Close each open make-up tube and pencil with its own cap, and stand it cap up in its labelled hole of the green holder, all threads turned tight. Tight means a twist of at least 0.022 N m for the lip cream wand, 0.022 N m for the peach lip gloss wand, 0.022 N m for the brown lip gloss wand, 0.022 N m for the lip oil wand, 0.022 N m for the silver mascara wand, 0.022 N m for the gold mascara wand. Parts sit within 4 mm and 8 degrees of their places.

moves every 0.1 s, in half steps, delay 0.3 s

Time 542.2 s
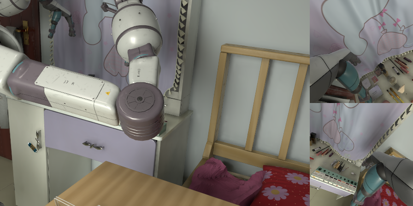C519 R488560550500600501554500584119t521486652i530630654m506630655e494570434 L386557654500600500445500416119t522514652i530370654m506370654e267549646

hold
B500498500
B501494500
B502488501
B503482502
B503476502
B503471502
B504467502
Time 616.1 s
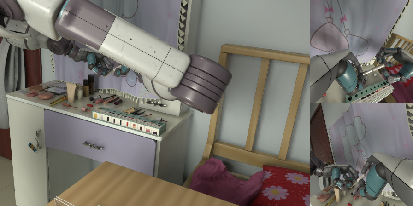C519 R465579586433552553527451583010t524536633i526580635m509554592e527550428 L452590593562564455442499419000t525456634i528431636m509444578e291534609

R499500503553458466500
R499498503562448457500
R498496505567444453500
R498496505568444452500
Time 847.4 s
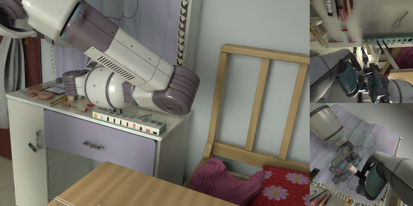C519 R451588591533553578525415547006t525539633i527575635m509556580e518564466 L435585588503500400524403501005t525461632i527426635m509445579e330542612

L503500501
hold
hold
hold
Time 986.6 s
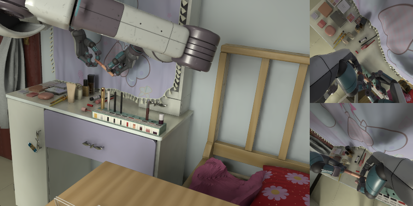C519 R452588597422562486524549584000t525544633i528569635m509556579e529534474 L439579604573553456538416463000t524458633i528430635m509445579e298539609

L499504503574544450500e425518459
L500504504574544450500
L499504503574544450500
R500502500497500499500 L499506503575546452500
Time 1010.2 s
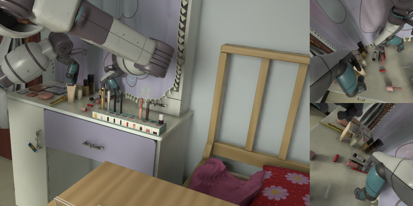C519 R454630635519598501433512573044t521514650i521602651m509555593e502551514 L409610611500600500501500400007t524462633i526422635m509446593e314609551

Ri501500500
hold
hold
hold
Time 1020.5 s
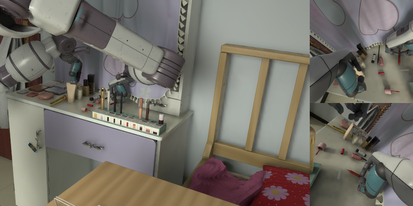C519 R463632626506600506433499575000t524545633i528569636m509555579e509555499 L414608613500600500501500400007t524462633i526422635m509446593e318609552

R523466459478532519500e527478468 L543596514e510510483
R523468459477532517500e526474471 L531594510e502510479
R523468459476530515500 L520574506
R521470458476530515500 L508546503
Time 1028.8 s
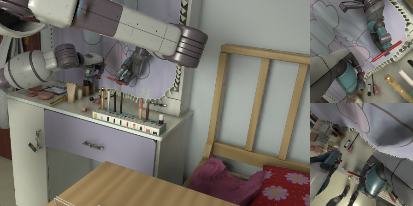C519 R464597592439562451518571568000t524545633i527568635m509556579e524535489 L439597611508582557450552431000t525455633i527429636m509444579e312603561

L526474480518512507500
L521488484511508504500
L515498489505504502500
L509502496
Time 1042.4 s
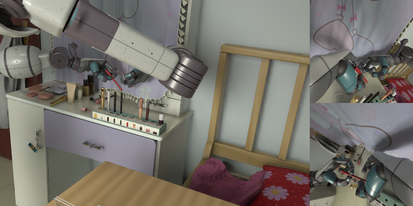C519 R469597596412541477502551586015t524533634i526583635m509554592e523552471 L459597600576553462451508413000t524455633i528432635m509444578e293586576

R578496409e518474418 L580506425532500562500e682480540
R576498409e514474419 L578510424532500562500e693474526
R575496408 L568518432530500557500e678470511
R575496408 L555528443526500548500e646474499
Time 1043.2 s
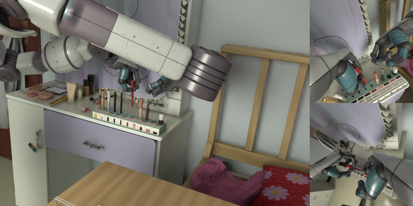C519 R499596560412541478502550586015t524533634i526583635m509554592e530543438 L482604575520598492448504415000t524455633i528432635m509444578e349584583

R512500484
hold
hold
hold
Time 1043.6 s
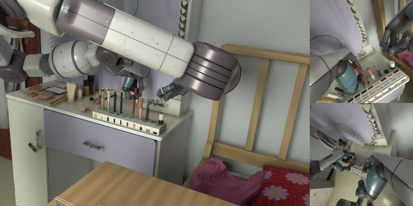C519 R508595549412541478502550586015t524533634i526583635m509554592e531539428 L485610573512599496447503415000t524455633i528432635m509444578e355584581

hold
L500502500
L500502500501500497500
L500504500499500494500
L500504500499500492500t503492497
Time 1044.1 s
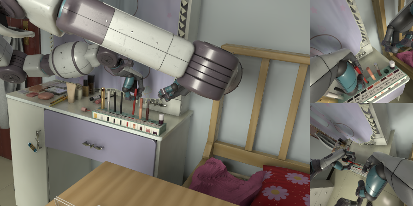C519 R509595548412541477501551586015t524533634i526583635m509554592e531539428 L485610573512599496447503415000t524455633i528432635m509444578e355584581

L498504501
L500504500500500496500
L500502500
L500502500499500498500
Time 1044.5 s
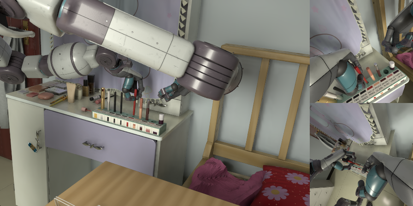C519 R509595548412541477501551586015t524533634i526583635m509554592e531539428 L485611573515599496448505415000t524455633i528432635m509444578e353585581

hold
L500500500
hold
L500500500501500502500
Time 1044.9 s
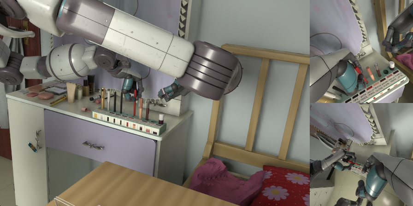C519 R509595548412541477501551586015t524533634i526583635m509554592e531539428 L485611573517598496448506415000t525455633i528432635m509444578e352586580

L500502500502500504500
L500504500
L500508500
L500510500
L500512500
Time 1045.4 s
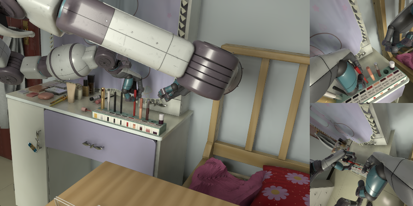C519 R509595548412541477501551586015t524533634i526583635m509554592e531539428 L485612573516599496448505415000t525455633i528432635m509444578e352586580

L500500500
hold
hold
hold
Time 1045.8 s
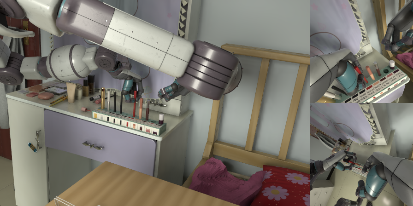C519 R509595548412541477501551586015t524533634i526583635m509554592e531539428 L485613573516599496448505415000t525455633i528432635m509444578e352586580

hold
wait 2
L500498500
L500494500
hold
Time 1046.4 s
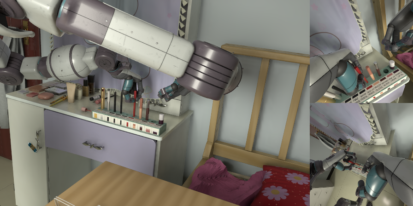C519 R509595548412541477501551586015t524533634i526583635m509554592e531539428 L485613573516599496448505415000t525455633i528432635m509444578e352586580

L498496501502500499500
L498504501
L500508500
L500512500
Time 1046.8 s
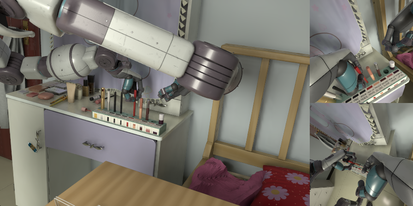C519 R509595548412541477501551586015t524533634i526583635m509554592e531539428 L485612573516599496448505415000t525455633i528432635m509444578e352586580

L500512500
L500512500
L500512500
L500512500
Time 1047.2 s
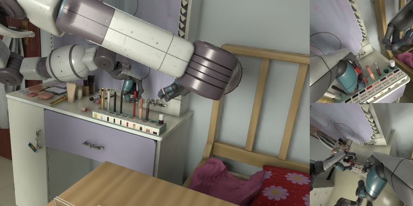C519 R509595548412541477501551586015t524533634i526583635m509554592e531539428 L484613573516599497448506415000t525455633i528432635m509444578e352587580

L500514500
L500512500
L500512500
L500512500
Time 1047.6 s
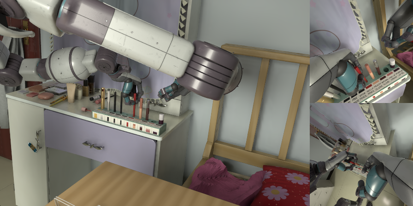C519 R509595548412541477501551586015t524533634i526583635m509554592e531539428 L484616573516599497448506415000t525455633i528432635m509444578e351588579

L500512500
L500510500
L500506500
L500504500
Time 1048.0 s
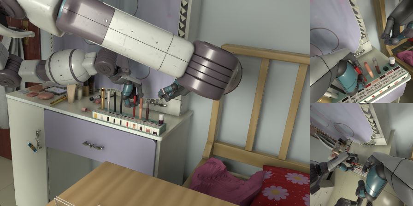C519 R509595548412541477501551586015t524533634i526583635m509554592e531539428 L484618573516599497448506415000t525455633i528432635m509444578e351588578

L500504500
hold
hold
L500500500
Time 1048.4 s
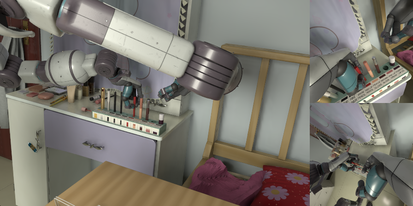C519 R509595548412541477501551586015t524533634i526583635m509554592e531539428 L484620573516599497448506415000t525455633i528432635m509444578e350589578

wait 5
Lt501496498i500505497
Lt500499500i500501500
Lt500501500i500499500
hold
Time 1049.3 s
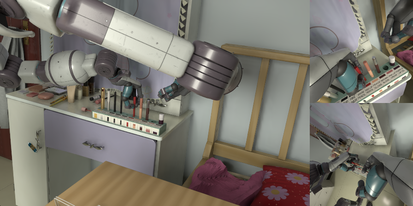C519 R509595548412541477501551586015t524533634i526583635m509554592e531539428 L484620573516599497448506415000t525455633i528432635m509444578e350589578

Lt500501500i500499500
Lt500501500i500499500
Lt501505500i500495500
Lt500509500i499490499m500501506
Lt500507500m500501507
Lt499502500i498495500m500499509
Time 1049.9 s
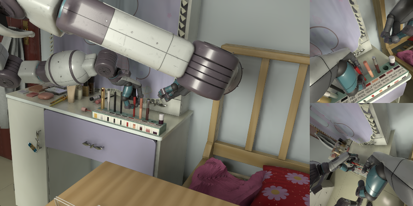C519 R509595548412541477501551586015t524533634i526583635m509554592e531539428 L484620573516599497448506415000t525458633i528429636m509444578e350589578

Lt499498500i499499500m500500508
Lm499500507
Li500501500
hold
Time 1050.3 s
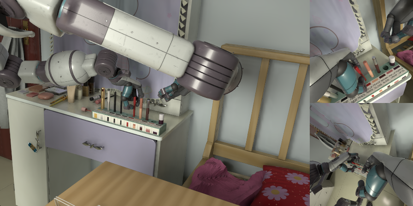C519 R509595548412541477501551586015t524533634i526583635m509554592e531539428 L484620573516599497448506415011t525465633i527420635m509445585e350589577

Lm500500501
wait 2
L501494497502500504500m500500501
L501486497505500507500
L503474497510500513500
L503468497512500517500
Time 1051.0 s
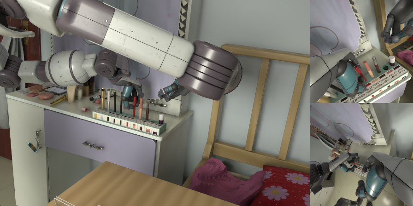C519 R509595548412541477501551586015t524533634i526583635m509554592e531539428 L484620573516599497448506415008t524462633i526421635m508445592e350589577

L503470497509500516500
L501478497508500512500
hold
L500496500
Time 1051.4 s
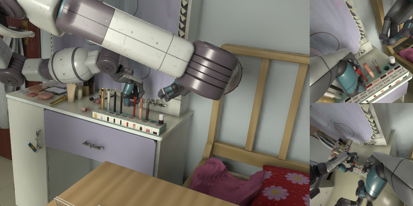C519 R509595548412541477501551586015t524533634i526583635m509554592e531539428 L484616573510599501447507415008t524462633i526421635m508446593e356586579

hold
hold
hold
Lt500497500i500503500
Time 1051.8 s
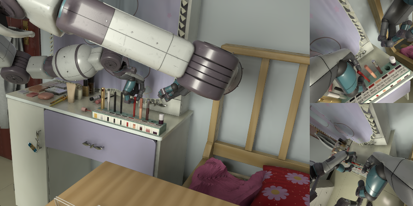C519 R509595548412541477501551586015t524533634i526583635m509554592e531539428 L484613573504600506447507416008t524462633i526421635m508446593e359585579

Lt500496500i500505500
Lt500496500i501505500
Lt500497500i501505500
Lt500497500i501505500
Li500505500
L500502500t500501500i500501500
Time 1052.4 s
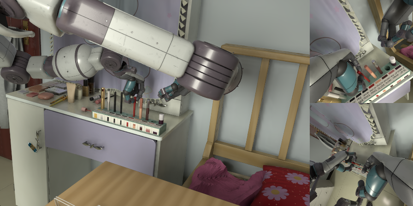C519 R509595548412541477501551586015t524533634i526583635m509554592e531539428 L484613573504600506447507416002t524459633i527426635m508446593e360584579

L500508500t501494496i501507496m500500498
L500514500t502485492i503514491m500501496
L501518502t503480489i504518488
L501516502i504517490m500500496
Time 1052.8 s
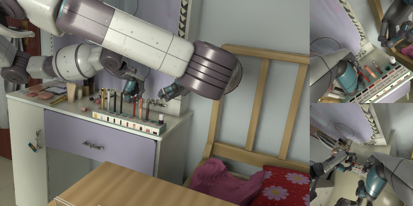C519 R509595548412541477501551586015t524533634i526583635m509554592e531539428 L484613573504600506447507416000t524458634i527429636m508446593e360584579

L501516502t504480491i504518490m500500496
L500518500m500500496
L500520500m500500496
Lm500500496
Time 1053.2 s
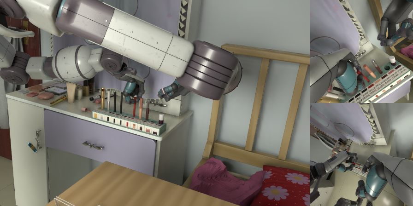C519 R509595547412541477501551586015t524533634i526583635m509554592e531539428 L485614573504600506447507416000t524456631i527430634m508446589e359585579

L499522503
Lt503480490i504519489m500500496
hold
hold
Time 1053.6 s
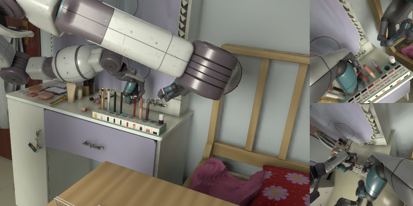C519 R509595547412541477501551586015t524533634i526583635m509554592e531539428 L485614573504600506447507416000t524456632i527430634m508446583e359585579

Lm500498498
hold
hold
hold
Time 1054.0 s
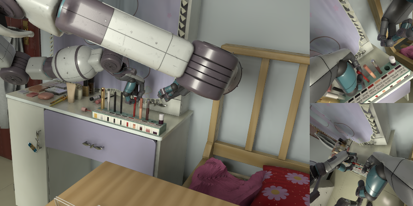C519 R509595547412541477501551586015t524533634i526583635m509554592e531539428 L485614573504600506447507416000t523456631i527430634m508446580e359585579

hold
L501504502t502490496i502510495
L498506501t501500500i500501500
Lt500501500i500499500
hold
Lt500501500i500499500
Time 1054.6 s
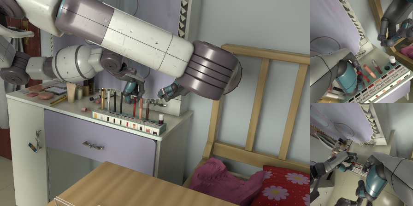C519 R509595547412541477501551586015t524533634i526583635m509554592e531539428 L485614573504600506447507416000t523456632i527430634m508444578e359585579

Lt500501500i500499500
Lt500505500i499496500
Li499495500
Lm500500502
Lt501501501i500497501m500501507
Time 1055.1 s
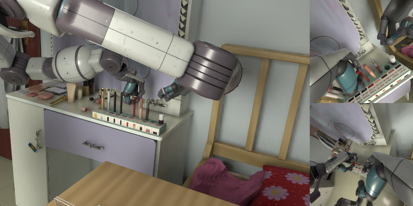C519 R509595548412541477501551586015t524533634i526583635m509554592e531539428 L484615573504600506447507416001t523458632i527428634m508444578e359585578

Li500498501m500502509
R494502496502498499500 L500498500t501503501i499495500m500502509
R482506488508496499500 L498490501t501507501i499492500m500500507
R461512476519492498500 L488474508500498500500t500510501i498489500m500500505
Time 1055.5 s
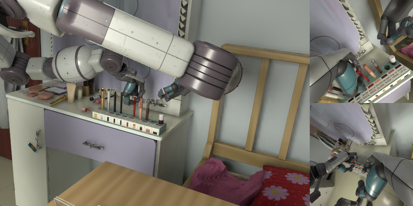C519 R509595548412541477501551586015t524533634i526583635m509554592e531539428 L485615573504600506447507416008t523462632i527424634m508444579e359585578

R436518460530488498500 L473456518500494500500t500511501i499489501
R416524448540484496500 L456446533497490499500t498511506i498489506m500500502e472486526
R402526443545480493500 L435446546497486499500t496511512i497491510e455484531
R400528446548476494500 L421450559497484499500t496511515i497493513e441486530
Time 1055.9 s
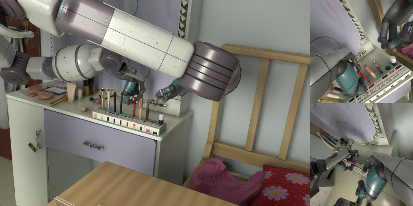C519 R506596546413543477499545589015t524533634i526583635m509554592e530539425 L484613574503600506447507415017t524468633i525415635m508446591e359585579

R400528452548472494500 L414456562499482498500t498506510e433490526
R405528459548470494500 L413464565497480499500t500503505i499496506e430492525
R408528466545470493500 L414468562497480499500t498501502e429490523
R414526473545470493500 L414470562497482499500t500502501e428488521
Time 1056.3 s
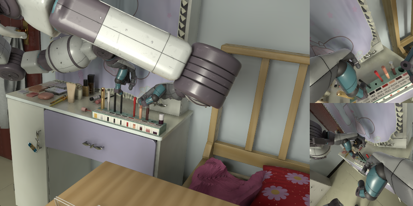C519 R488601535418553480488517598015t524533634i526583635m509554592e527539412 L472602582505600505455506411038t521482645i522402645m508446593e351582584

R417524480545468493500 L414472562499482498500t501500500e427488517
R419524486542466492500 L412476563497482499500t501500500e425488514
R424522492542464490500 L412478563497482499500e426488511
R428522499540464491500 L415480564497482499500t499500500e425484509
